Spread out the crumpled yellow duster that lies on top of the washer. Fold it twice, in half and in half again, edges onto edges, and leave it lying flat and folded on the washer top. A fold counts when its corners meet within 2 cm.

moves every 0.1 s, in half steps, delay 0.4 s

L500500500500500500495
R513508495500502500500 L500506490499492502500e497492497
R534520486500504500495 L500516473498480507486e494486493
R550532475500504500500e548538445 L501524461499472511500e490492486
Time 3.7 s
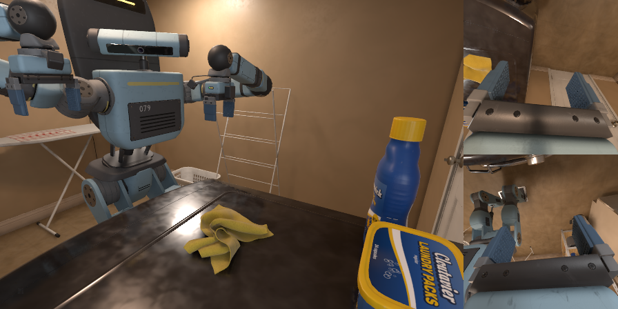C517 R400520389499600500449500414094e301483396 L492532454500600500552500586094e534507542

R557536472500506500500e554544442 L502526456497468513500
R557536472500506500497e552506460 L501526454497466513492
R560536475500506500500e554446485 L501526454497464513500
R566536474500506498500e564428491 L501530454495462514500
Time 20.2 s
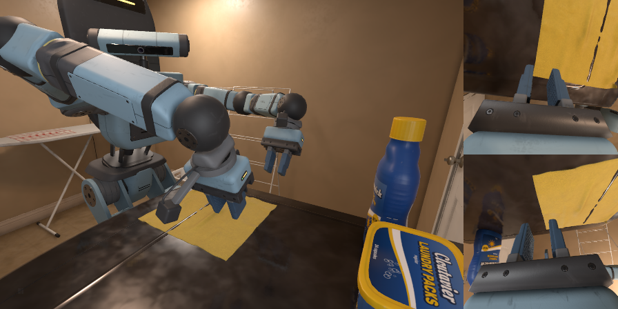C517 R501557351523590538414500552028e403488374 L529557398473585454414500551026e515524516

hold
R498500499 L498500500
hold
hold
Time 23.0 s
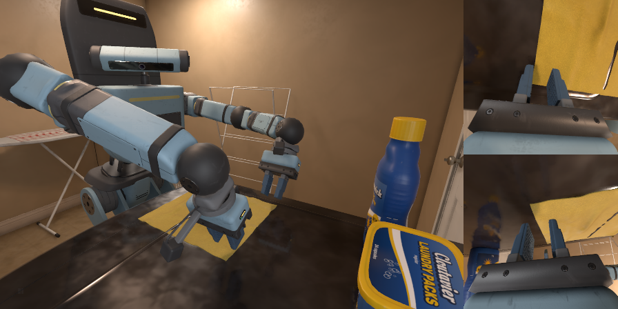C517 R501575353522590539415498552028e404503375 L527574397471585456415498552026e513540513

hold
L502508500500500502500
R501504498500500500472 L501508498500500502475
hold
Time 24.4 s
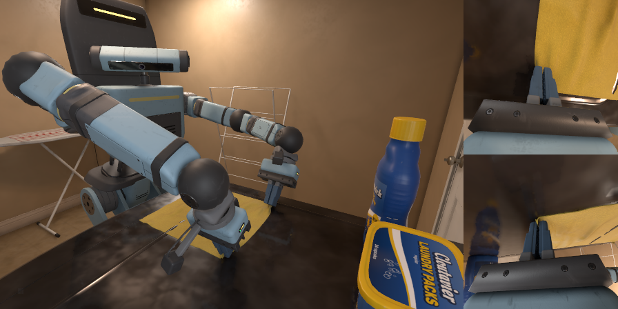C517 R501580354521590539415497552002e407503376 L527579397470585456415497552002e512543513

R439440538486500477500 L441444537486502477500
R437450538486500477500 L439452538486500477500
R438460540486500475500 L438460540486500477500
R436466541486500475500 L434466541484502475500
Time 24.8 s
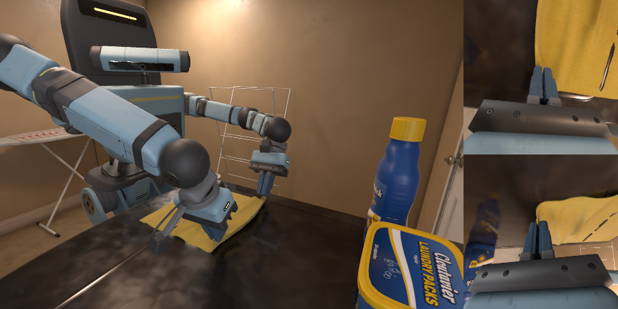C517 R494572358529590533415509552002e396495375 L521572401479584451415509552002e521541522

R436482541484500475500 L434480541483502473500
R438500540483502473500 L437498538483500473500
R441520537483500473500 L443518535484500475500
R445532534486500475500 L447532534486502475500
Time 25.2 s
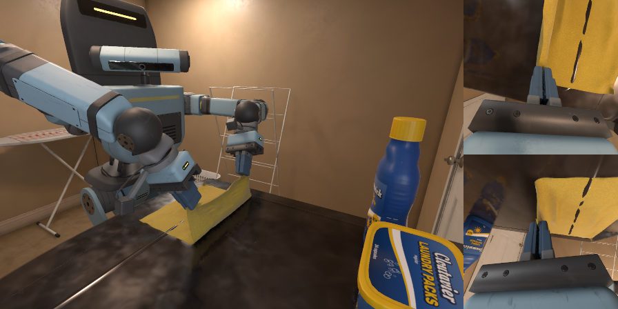C517 R480561366547585522419531550002e370486375 L507562410494581441419531550002e530534533

R457534527489500480500 L457534527488502478500
R470530522490500486500 L470530520490500486500
R486520512 L486518510
L499508502500500498500
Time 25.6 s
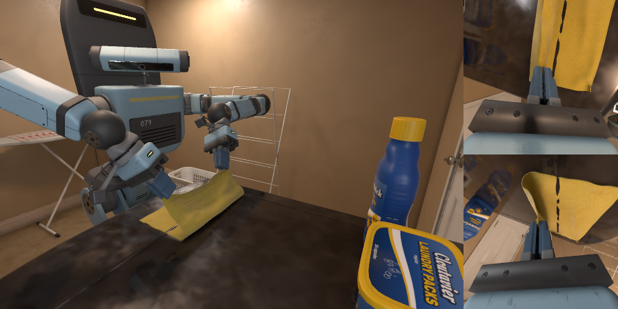C517 R467562375564576512428553545002e348486377 L494563418510572431428553545002e533528540

hold
R500500498 L500500498
hold
hold
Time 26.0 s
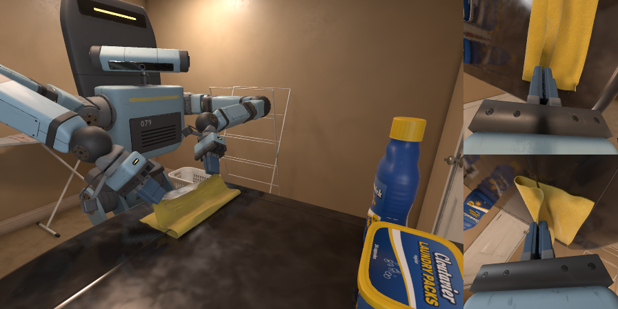C517 R461568379570571507433562542002e341486379 L488568422516567427433561542002e534530540

hold
R501500498 L502502500
L502502500
hold
hold
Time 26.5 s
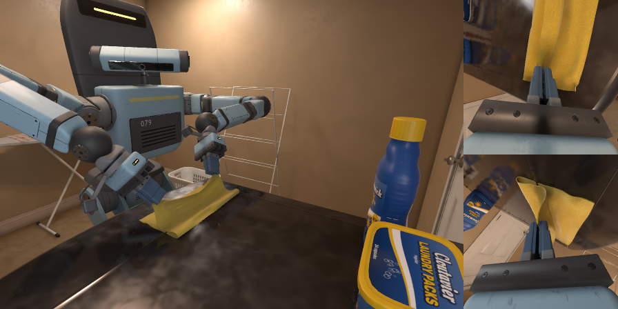C517 R461568379570571508433561542002e341486379 L488568422516567427433561542002e534530540

R482508511 L482506511
R464516521 L464514519
R462524522 L460522520
R471532515 L471530515
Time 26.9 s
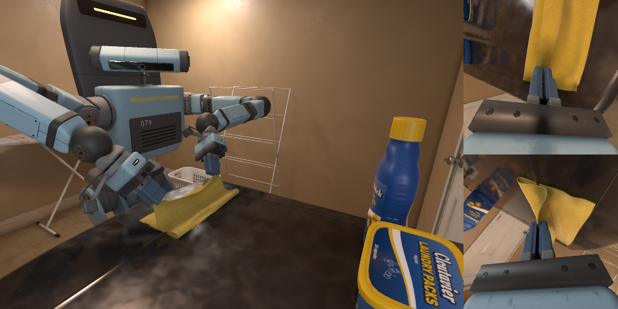C517 R461568378570571508433561542002e341487379 L488568422516567428433561542002e534530540

R483538508 L486536510
R493536504 L493536506
R497520503 L497520503
R499506502 L498506500
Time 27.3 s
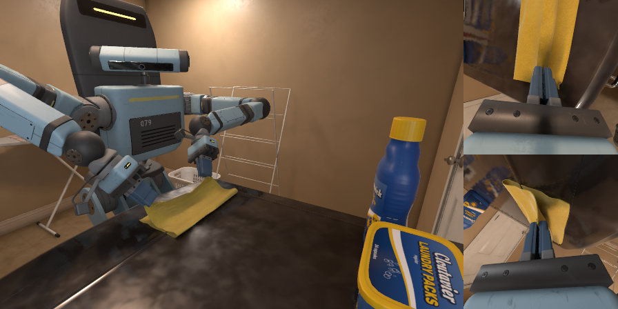C517 R454572382570571508433562542002e338485380 L481572425516567427433562542002e534532539

L498500500
hold
R500500498500500500514 L500500500500500500515
R500494500 L500494500
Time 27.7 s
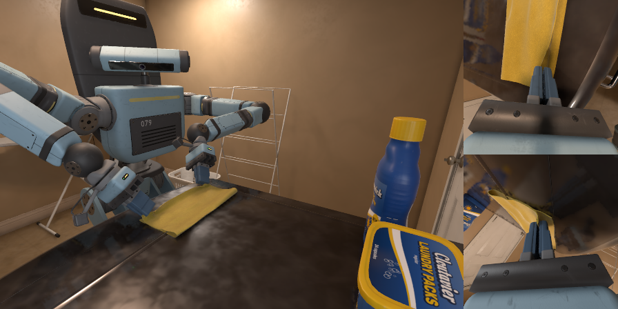C517 R453578383570571508433561542002e340485380 L480577426516567427433561542002e533537539

R498490500500500498522 L498490500500500500518
R495488503 L495490503
R491484506 L491484504
R486470510e471492515 L485470508
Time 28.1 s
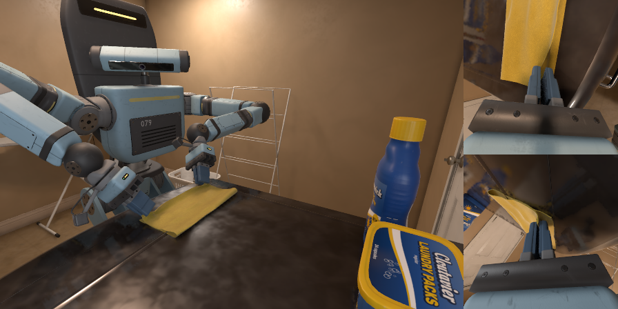C517 R453578383570571508433561542008e340485380 L480577426516567427433561542015e533537539

R482458513500500500504e462490522 L482458513500500500504
R482456511e464492521 L482454513
R487462507e471494517 L487462507
R495480503e483498508 L496480501
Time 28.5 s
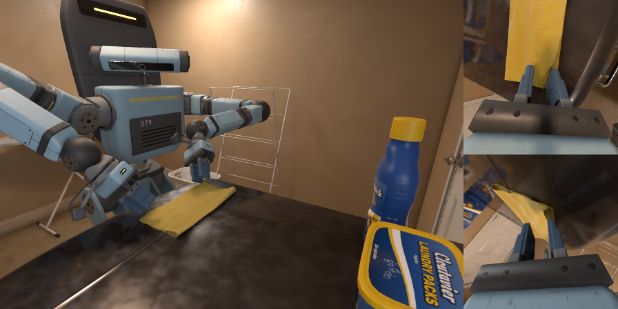C517 R451574384570571507434562542024e337485381 L478574427516567428433561542024e533535539

R500496500e496502501 L500496500
Re502502500
L500500500
hold
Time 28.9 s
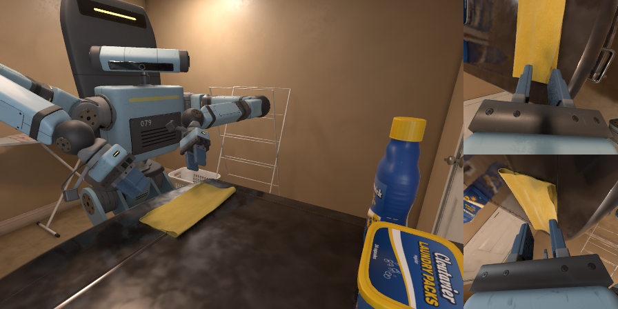C517 R448565386571570507434562542028e329483386 L475565429516567427433561542028e533530539

hold
hold
R507502494502500510500 L505502497507498504500
R514504488503502520495 L513504493517496510495
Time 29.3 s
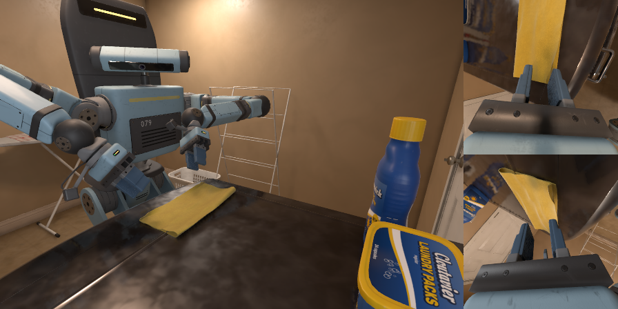C517 R448565386570571507434562542028e329483386 L475565429516567428433561542028e533530539

R519506487505504530500 L518506487525496517500
R521508486506504533492e571464497 L519508487528496520496
R521510485507504535500e576466498 L520508489530496520500
R519512485507504535500e578472499 L518510491531496519497
R518514487507504535500 L517514492531496519500
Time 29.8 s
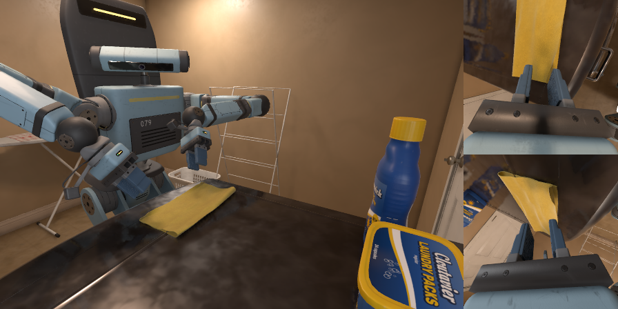C517 R450565385565575508430556543028e333481385 L476565429514572432430556545025e533529538

R516514488507504535495 L517516492530494520497
R516518488507504535500 L517518492530494520500
R514522488506504533497e567510486 L515522492530496521500
R512526489506504532500e554528478 L513526495530496520500
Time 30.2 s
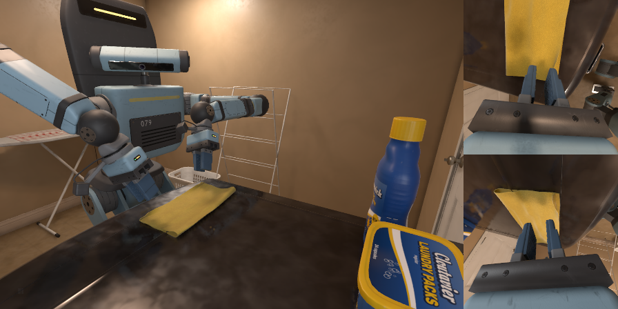C517 R454568382543590510419533548020e349474385 L481567426504587451422533553018e531529535

R509530487505504530500e550532477 L511530493525496517500
R508536492502502518500e534538477 L509536496515496509500
R505538497499500504515e509538477 L506538499504498501512
R498526500500500500500e496526484 L498528500
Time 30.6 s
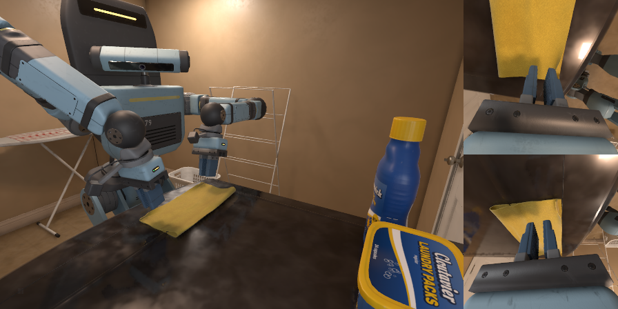C517 R458571380517597514415508551012e366472384 L484571425491596472417508555015e527532529

R493512504500500500528 L493512504500500500525
R489504507 L491506506
R490502509500500498509 L492506508500500500510
R491502506 L489506507500500498500
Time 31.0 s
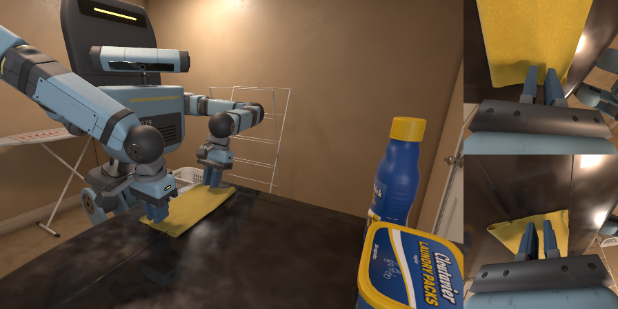C517 R459579378504599516415495553012e373480379 L486579424484597484415495553015e525537526

R489504505499500496500 L489506507499500496500
R491504504497500495500 L491508506497500497500
R493504504497500495500 L493508504497500495500
R499504502
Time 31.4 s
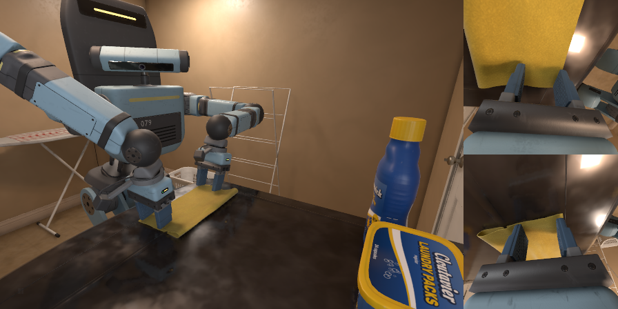C517 R457581379504599516415495553049e371481378 L484580425484597483415495553049e525537527

hold
hold
R500476500 L500482498
R500452500500496500496 L500456500
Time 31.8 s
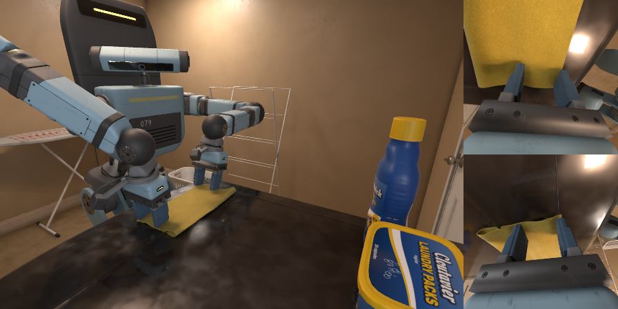C517 R455581380508599514415500553049e368480378 L483580426488598481415500553049e526536527

R501448504498478499497 L501436504498502500500
R504460509495456497497 L503432512498504500500
R510472516493444498500 L509438518498506500500
R516478525494438499496 L515444529498506500500
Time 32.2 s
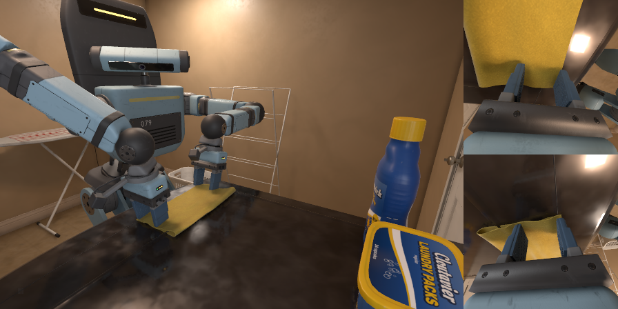C517 R455579380508599514415499553049e367480379 L483579426488598482415500553049e525536527

R522480538494436499500 L519448543499506502500
R526482549491438498496 L524450556500506502500
R533486558491438498500 L529454567500506500500
R539488567494438499497 L535458574498506500500
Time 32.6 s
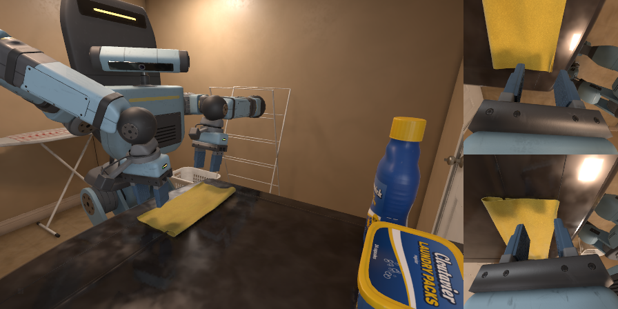C517 R456570382506599512404502526042e364479379 L483565428488597481417500555049e527529529

R543490574496440499500e551508498 L539464583499506502500
R546492577495442497497e555512497 L540472589500506502500
R546496577493446498500e560514500 L540478589500506500500
R546496579494450499497e565516503 L541484591500506500500
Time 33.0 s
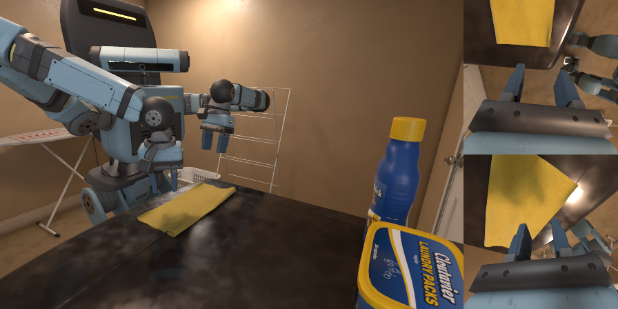C517 R462566392502600508403503478035e371477380 L488554440486597480419500559049e533524540

R547496581496454499500e569506512 L541490593500504502500
R546498577498458499500e571494522 L540492589500504502500
R537500565498466499500e557506515 L533496574
R526500547498476499500e539522501 L524498554502502500500
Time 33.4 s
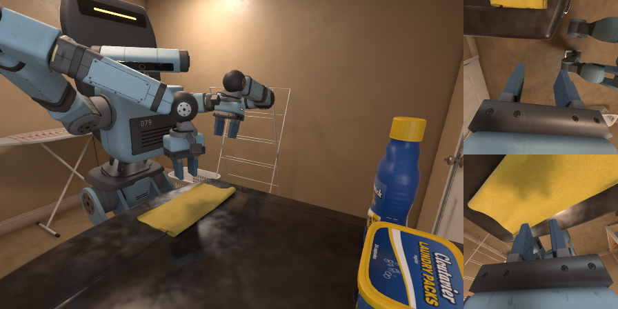C517 R472564409500600504422502437029e384479381 L497547459485597480422501563049e541523559

R514500521500488498500e520518497 L510500524502502500500
hold
L500502500
hold
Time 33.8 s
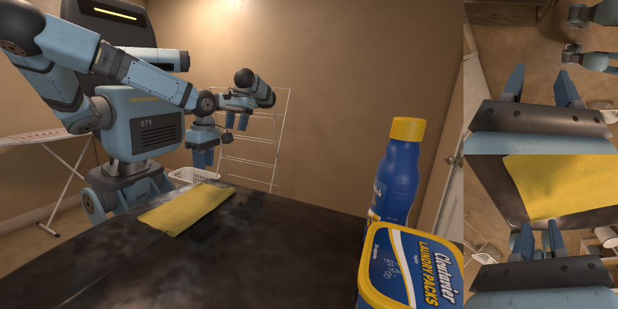C517 R482564426499600500446500416026e398480384 L505545478483596480424500565049e546525579

hold
R500500500
hold
L500500498
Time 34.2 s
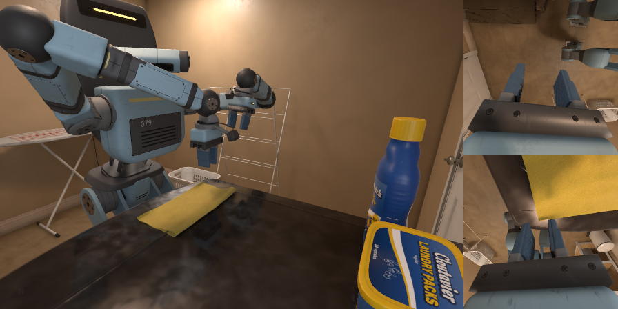C517 R483564429500600500451500413026e401482384 L507545482483597481424500565049e546525582

L500500498
hold
hold
R507518496497500503500
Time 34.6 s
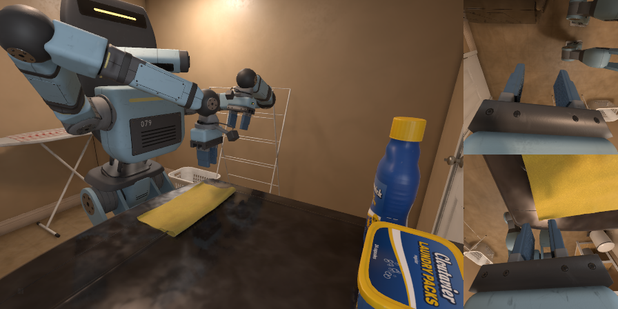C517 R483564429500600500451500413026e401482384 L507545482483597481424500565049e546525582

R517536494495500503500e529530493
R519556493493498504500e535558481
R515568492493498504500e534568479
R507558496e525554486
R502542500498500500500e514534490
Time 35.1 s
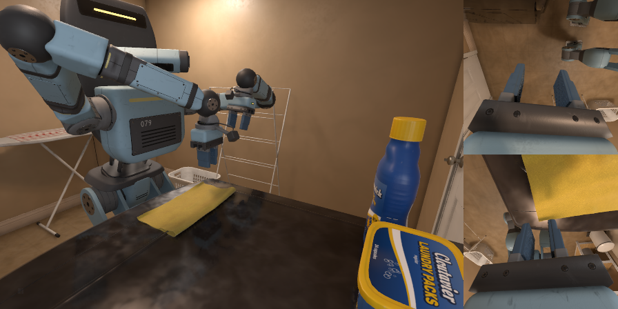C517 R484565429500600499451499413026e402482384 L507545481483597481424500565049e546525582

R499530502e507520494
R499524502e505516497
R500514500
R500508498500500500475
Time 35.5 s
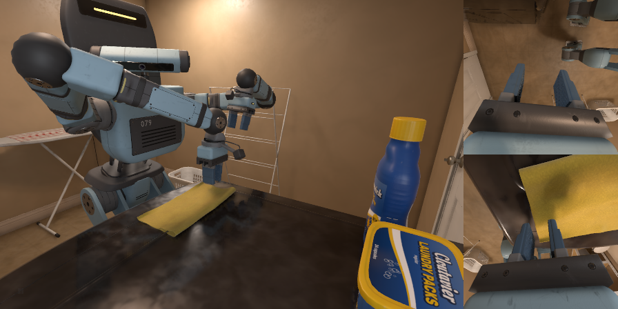C517 R487578427497600495452494413026e409495380 L507545481483597481424500565049e546525582

hold
hold
hold
hold
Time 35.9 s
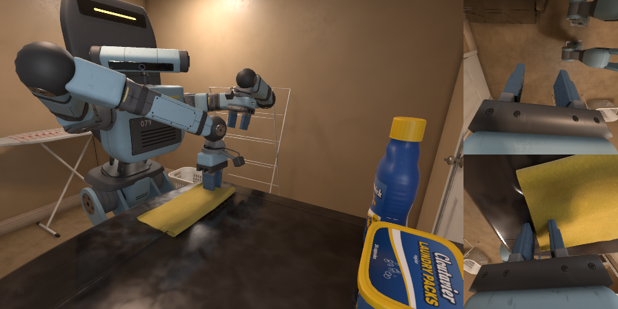C517 R487582428497600495452494413025e411498380 L507545481483597481424500565049e546525582

hold
hold
hold
R495486489507500496500
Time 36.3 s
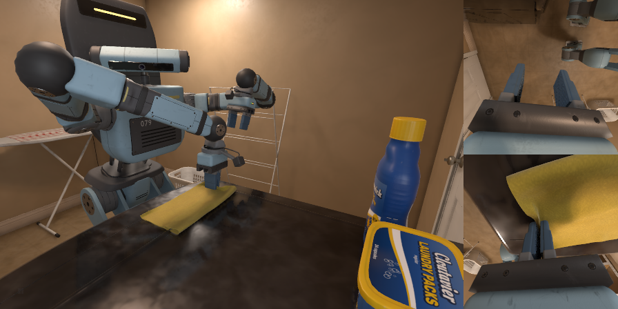C517 R487582428497600494452494413005e410498380 L507545481483597481424500565049e546525582

R488464478513500493500
R485454473515500492500e442484483
R486456479513500493500e453474493
R493472489
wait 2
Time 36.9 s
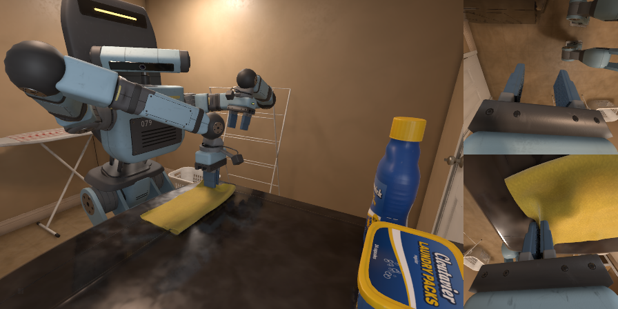C517 R486578425500600499452499413005e405498377 L507545481483597481424500565049e546525582

hold
hold
R490482486507500496500
R480466468513500493500e441494486
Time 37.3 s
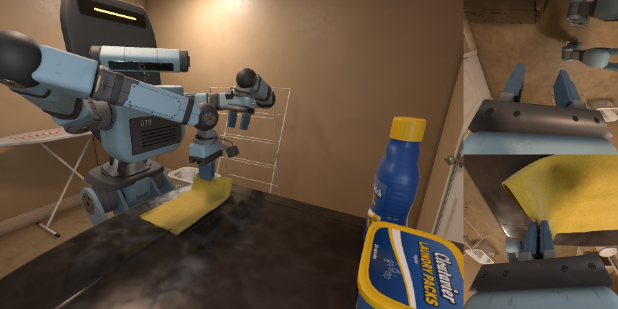C517 R484572423503600504452505413005e399494376 L507545481483597481424500565049e546525582

R469456450520502489500e416488486
R463452443524502488500e404492487
R459458436527500485500e397512482
R459472434527500485500e401522483
